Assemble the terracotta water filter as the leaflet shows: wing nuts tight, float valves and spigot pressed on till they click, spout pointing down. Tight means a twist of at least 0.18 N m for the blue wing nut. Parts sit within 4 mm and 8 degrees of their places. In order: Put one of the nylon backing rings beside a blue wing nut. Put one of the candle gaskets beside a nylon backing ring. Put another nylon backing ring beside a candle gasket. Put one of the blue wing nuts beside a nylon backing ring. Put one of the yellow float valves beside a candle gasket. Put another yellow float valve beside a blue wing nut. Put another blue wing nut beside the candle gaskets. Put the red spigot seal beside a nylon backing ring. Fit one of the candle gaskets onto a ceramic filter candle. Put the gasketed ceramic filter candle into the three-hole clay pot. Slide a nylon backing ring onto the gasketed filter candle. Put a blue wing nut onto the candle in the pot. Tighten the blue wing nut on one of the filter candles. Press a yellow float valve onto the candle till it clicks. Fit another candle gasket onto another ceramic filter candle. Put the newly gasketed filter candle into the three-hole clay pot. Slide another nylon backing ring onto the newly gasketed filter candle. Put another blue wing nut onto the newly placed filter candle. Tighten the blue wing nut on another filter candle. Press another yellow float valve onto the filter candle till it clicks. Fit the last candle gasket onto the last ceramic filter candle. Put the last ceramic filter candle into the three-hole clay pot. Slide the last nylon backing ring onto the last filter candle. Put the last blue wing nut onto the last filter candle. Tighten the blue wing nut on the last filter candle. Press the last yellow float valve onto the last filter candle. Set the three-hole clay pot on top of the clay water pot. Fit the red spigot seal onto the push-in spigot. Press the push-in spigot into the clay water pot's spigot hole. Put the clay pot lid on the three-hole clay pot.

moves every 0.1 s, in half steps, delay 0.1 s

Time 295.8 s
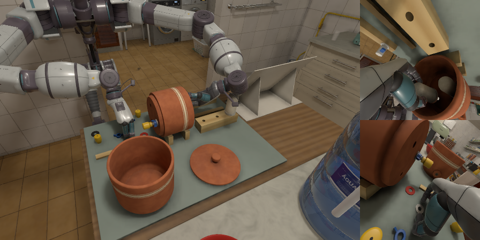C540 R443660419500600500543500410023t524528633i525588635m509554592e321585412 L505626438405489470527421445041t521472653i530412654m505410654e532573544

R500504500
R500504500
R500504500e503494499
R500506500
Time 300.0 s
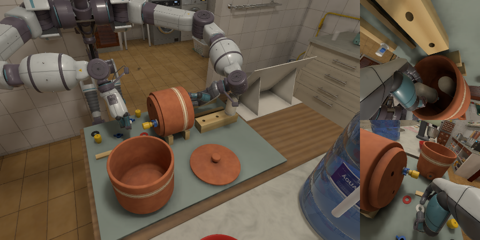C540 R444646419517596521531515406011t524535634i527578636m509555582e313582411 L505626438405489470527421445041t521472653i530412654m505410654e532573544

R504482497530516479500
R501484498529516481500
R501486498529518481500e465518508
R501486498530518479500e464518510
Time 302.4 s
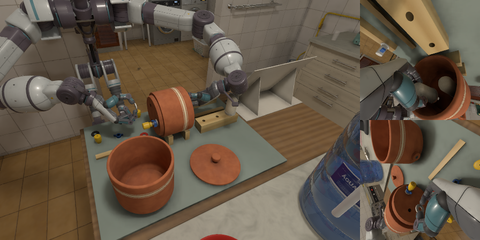C540 R455625423591500542521587455011t524535633i527578636m509555582e287613426 L505626439405489470527421445041t522472653i530412654m505410654e532573544

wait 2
Lt501475493
R500500500
L500498500
L498496499t501474493
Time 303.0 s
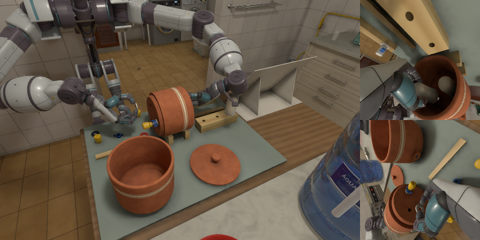C540 R456625423591500542521587455011t524535633i527578636m509555582e287613426 L505626438405489470527421445041t522472653i530412654m505410654e532573544

L498494499
L498494499
L498496499
L496498498
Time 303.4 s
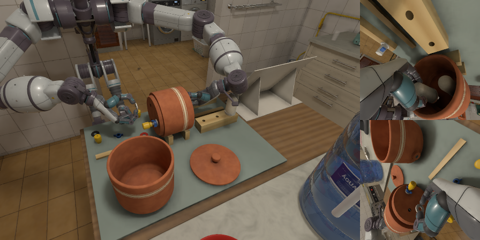C540 R456625423591500542521587455011t524535633i527578636m509555582e287613426 L505625438405489470527421445041t521472653i530412654m505410654e532573544

L495500497
L495500497
L495500497
L495498497
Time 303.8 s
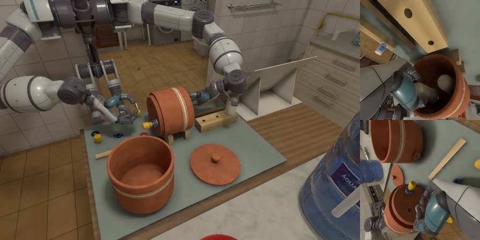C540 R456625423591500542521587455011t524535633i527578636m509555582e287613426 L504625438405489470527421445041t521472653i530412654m505410654e532573544

L493500497
L493500497e499508502
L490500498e499514502
L490500498e499514506
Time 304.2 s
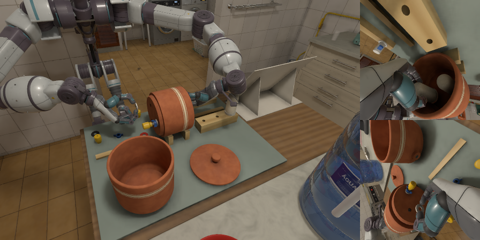C540 R456625423591500542521587455011t524535633i527578636m509555582e287613426 L503625437405489470527421445041t521472653i530412654m505410654e532573544

L489498495
L489500495
L489498495
L491500496
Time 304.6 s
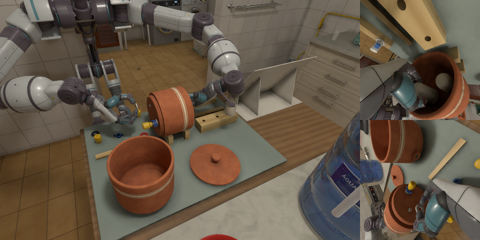C540 R456625423591500542521587455011t524535633i527578636m509555582e287613426 L501625436405489470527421445041t521472653i530412654m505410654e532575544

L491500496
L489498495
L489500495
L489500495
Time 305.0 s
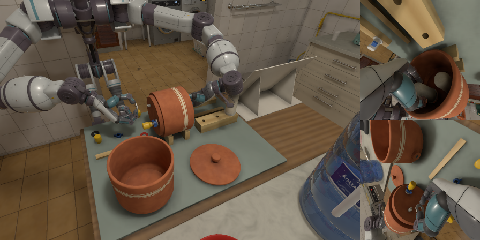C540 R456625423591500542521587455011t524535633i527578636m509555582e287613426 L499625435405489470527421445041t521472653i530412654m505410654e532575544

L491500496
L491498496
L490498498
L493500497
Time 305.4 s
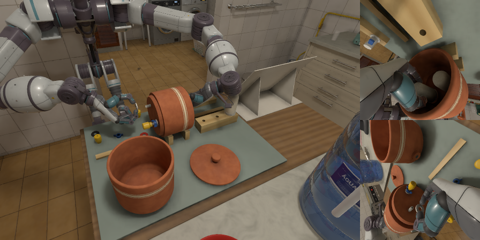C540 R456625423591500542521587455011t524535633i527578636m509555582e287613426 L497625434405489470527421445041t521472653i530412654m505410654e532576543

L495500497
L495500497
hold
Lt502474493i500517496m501511496
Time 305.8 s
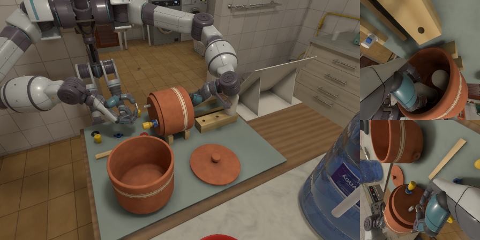C540 R456625423591500542521587455011t524535633i527578636m509555582e287613426 L495625434405489470527421445041t521472653i530412654m505410654e532576543

hold
hold
R503500499
R506500496
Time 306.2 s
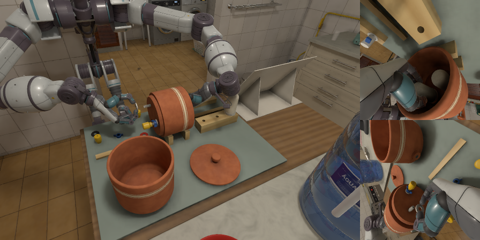C540 R456625423591500542521587455011t524535633i527578636m509555582e287613426 L495625434405489470527421445041t521472653i530412654m506410654e532576543

R511500496499500502500 Lt503473493
R511500496498500504500
R511498496
R511498496499500502500
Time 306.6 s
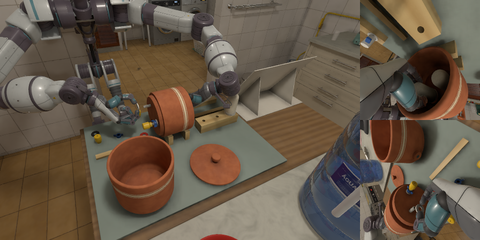C540 R457626423591501542520587454011t524535633i527578636m509555582e289613426 L495625434405489470527421445041t522472653i530412654m506410654e532576543

R511498496498500504500
R512500497
R512500497498500504500
R511500496
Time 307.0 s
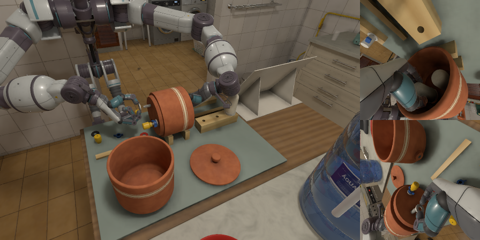C540 R460625422591503542519587454011t524535633i527578636m509555582e292612425 L495625434405489470527421445041t522472653i530412654m506410654e532576543

R510498494499500502500
R510500498499500502500
R508500502
R507500503
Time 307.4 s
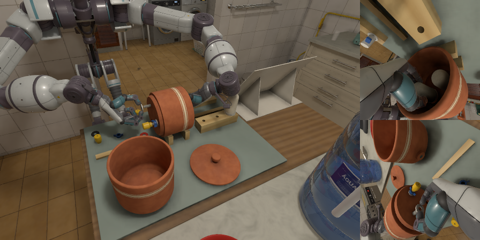C540 R462626421590505543518587453011t524535633i527578636m509555582e295612424 L495625434405489470527421445041t522472653i530412654m506410654e532576543

R507500503
R507498503
R505498503
R507500503e506494496
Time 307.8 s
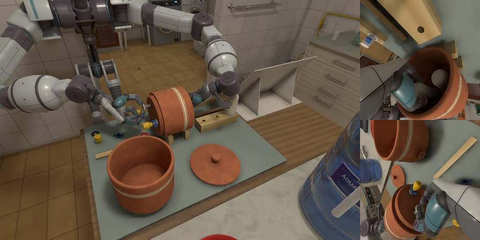C540 R463626422590505543517587453011t524535633i527578636m509555582e296613424 L495625434405489470527421445041t522472653i530412654m506410654e532576543

R509500504
R511500505
R510502507
R510502507
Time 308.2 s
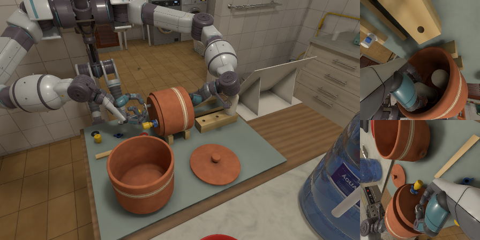C540 R465625422590505542517586453011t524535633i527578636m509555582e298612423 L495625434405489470527421445041t522472653i530412654m506410654e532576543

R511500505
R511500505
R511500505
R509500504
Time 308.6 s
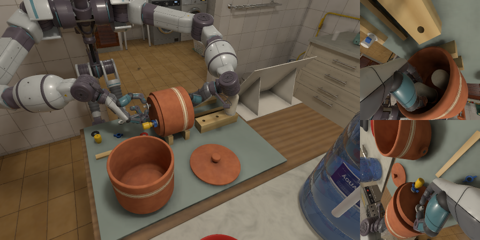C540 R467625424590505543517586453011t524535633i527578636m509555582e300613423 L495625434405489470527421445041t522472653i530412654m506410654e532576543

R509500504
hold
R504500502
hold
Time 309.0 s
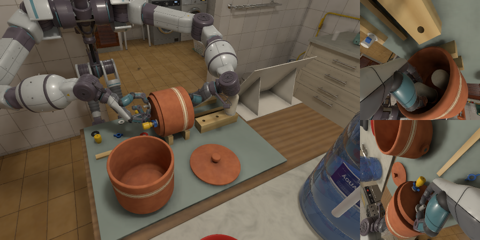C540 R469625424590505543517587453011t524535633i527578636m509555582e302613423 L495625434405489470527421445041t522472653i530412654m506410654e532576543

hold
Rt501502499i500497498m500500499
Rt500501500i500499500
Rt500499500i500501500m500500501
Rm500500501
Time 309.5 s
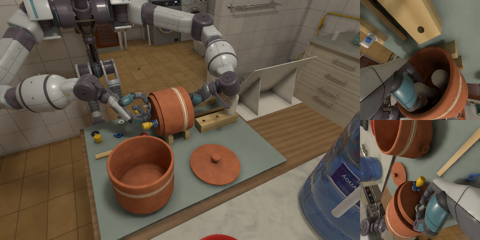C540 R469626424590505542517587453011t525535634i526578635m509555581e302613423 L495625434405489470527421445041t522472653i530412654m506410654e532576543

Rt500498500i500502500
Rt500497500i499505500m500499504
Rt500494501i499508500m500500507
Rt500496500m500500507
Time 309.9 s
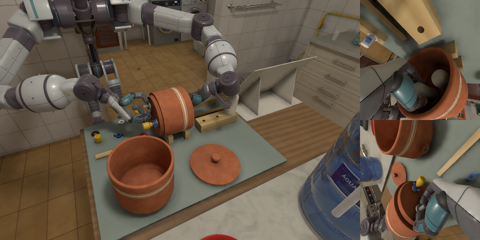C540 R469626424590505542517587453014t524533634i526580636m509555583e302613423 L495625434405489470527421445041t522472653i530412654m506410654e532576543

Rt500498500m500500506
Rm500500504
Rm500500503
hold
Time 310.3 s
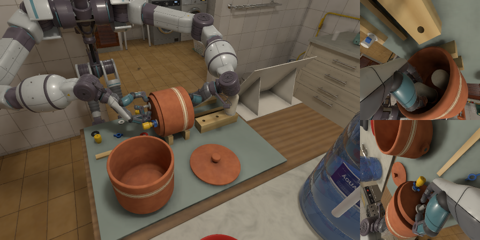C540 R469626424590505542517587453021t524529634i525587636m509554591e302613423 L495625434405489470527421445041t522472653i530412654m506410654e532576543

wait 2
R498500499
R482500491
R463500485i500499500
R447502481493496506500t500501500
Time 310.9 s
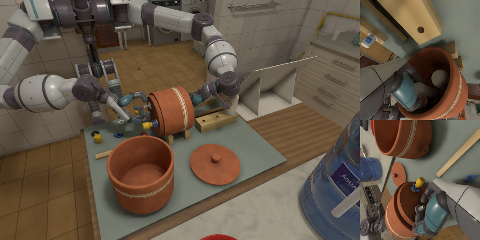C540 R467626423590505542517586453021t524529634i525587636m509554592e301613423 L495625434405489470527421445041t522472653i530412654m506410654e532576543

R443504484485492513500e457462493
R454506489479488521500
R466512497475486526500
R474512499472484527500
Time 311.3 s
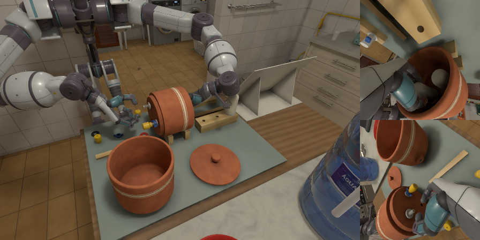C540 R457627421587519546512582445020t524530634i525586636m509554592e293607422 L495625434405489470527421445041t522472653i530412654m506410654e532576543

R475512497472484527500
R476510495472484527500
R478512496472484527500e513456482
R480510495472484527500
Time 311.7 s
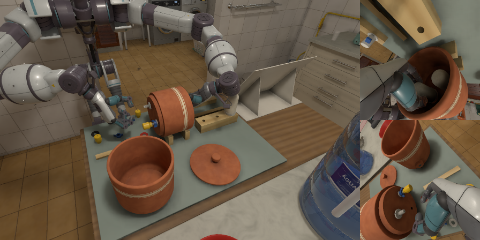C540 R451631420576543549505571430020t524530634i525586636m509554592e293600419 L495625434405489470527421445041t522472653i530412654m506410654e532576543

R481510493472484527500
R481512493472484527500
R481514493472484527500
R481514493472484527500
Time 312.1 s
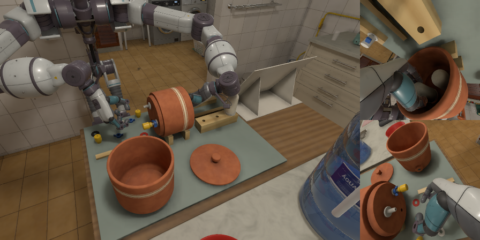C540 R446635419560565546502556417020t524530634i525586636m509554592e296592416 L495625434405489470527421445041t522472653i530412654m506410654e532576543

R481512493470484526500e526464488
R482514496472484527500e526464488
R483512494472484527500e527466489
R483514494472484527500e529472490
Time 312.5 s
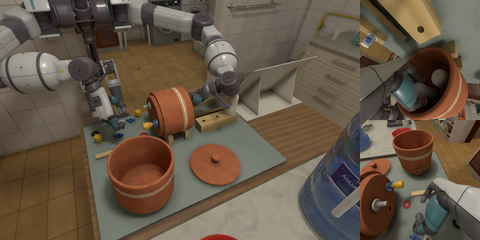C540 R441638417542583537503539408020t524530634i525586636m509554592e301585414 L495625434405489470527421445041t522472653i530412654m506410654e532576543

R483514494470484526500e528476491
R482516496470484526500e530476492
R482516496472484527500e532474493
R482516496472484527500e532476493
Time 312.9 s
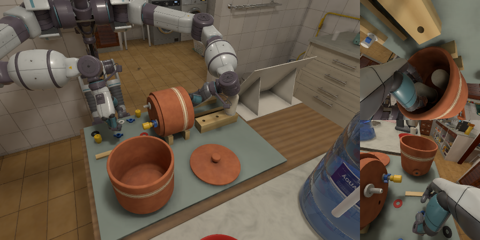C540 R437642415523595522509520403020t524530634i525586636m509554592e306580412 L495625434405489470527421445041t522472653i530412654m506410654e532576543

R484518497472486527500e534478494
R484524497474486523500
R486528496477488520500
R490536498485492513500
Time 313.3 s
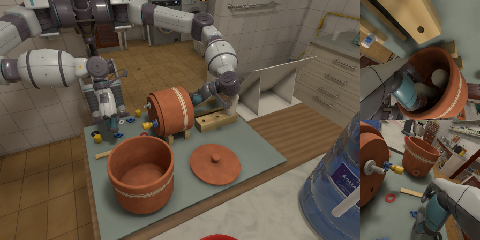C540 R432646413505600505517504402020t524530634i525586636m509554592e312576411 L495625434405489470527421445041t522472653i530412654m506410654e532576543

R496538498492496507500
R498528499
hold
hold
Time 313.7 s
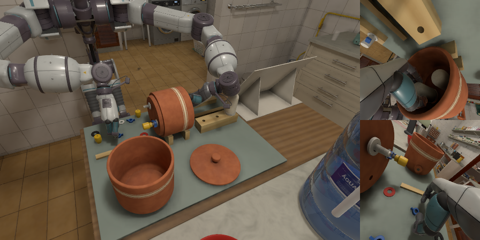C540 R431652413500600500520500402020t524530634i525586636m509554592e315578411 L495625434405489470527421445041t522472653i530412654m506410654e532576543

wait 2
R500502500
R500504500
R500508500 Li499518495m501511497
R500510500
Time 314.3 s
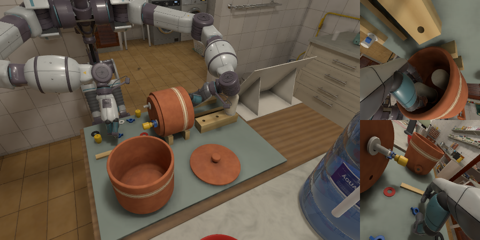C540 R431653413500600500520500402020t524530634i525586636m509554592e315579411 L495625434405489470527421445041t522472653i530412654m506410654e532576543

R500512500e504500500
R502512501 Lt503472492
R502510501
R500512500
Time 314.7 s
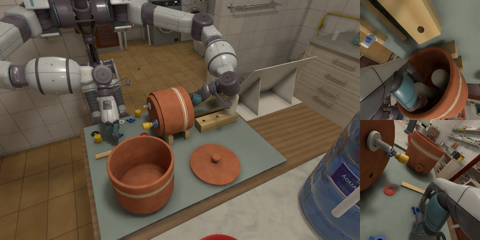C540 R431655413500600500520500402020t524530634i525586636m509554592e315579411 L495625434405489470527421445041t522472653i530412654m506410654e532576543

R498510499
R500510500
R500510500
R500510500
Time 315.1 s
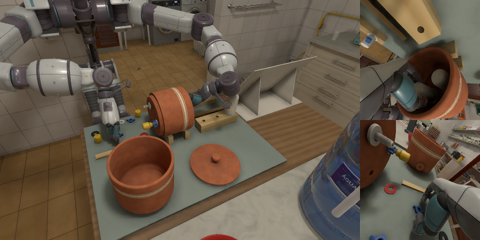C540 R431657413500600500520500402020t524530634i525586636m509554592e315580411 L495625434405489470527421445041t522472653i530412654m506410654e532576543

R500510500
R500508500
R500510500
R500508500
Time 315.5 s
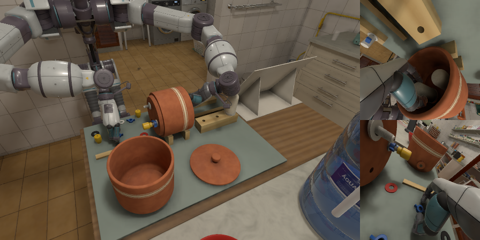C540 R431659413500600500520500402020t524530634i525586636m509554592e316582411 L495625434405489470527421445041t522472653i530412654m506410654e532576543

R500506500
R500504500
R500504500
R500506500
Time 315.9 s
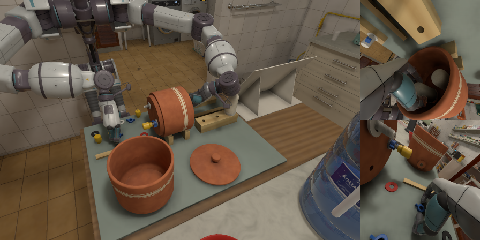C540 R431661413500600500520500402020t524530634i525586636m509554592e316583411 L495625434405489470527421445041t522472653i530412654m506410654e532576543

R500506500
R500500500
hold
hold
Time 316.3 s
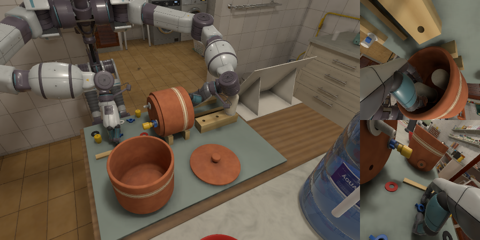C540 R431661413500600499520499402020t524530634i525586635m509554592e316583411 L495625434405489470527421445041t522472653i530412654m506410654e532576543

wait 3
Ri500499500
Rt500504500i500496500
Rt500505500i501495500
Ri501495500
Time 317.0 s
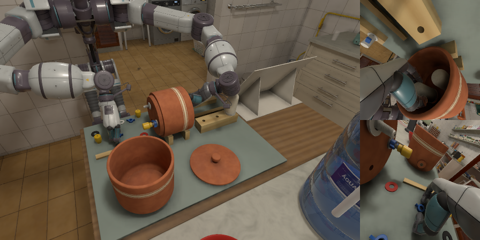C540 R431661413500600500520500402017t524532634i525584635m509554592e316583411 L495625434405489470527421445041t522472653i530412654m506410654e532576543

Ri501495500
Rt500502499i500495500
Ri500495500
Rt499503500i500495500
